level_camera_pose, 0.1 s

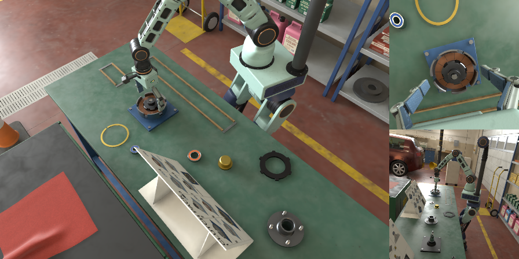R -222 1003 903, 0 100 0, -67 0 74, 138. Base. Camera 1077, -2 80 59, 100 3 0
R444751476500600500433500574138 B500500500

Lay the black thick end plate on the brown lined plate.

R449747473501600500432500573138
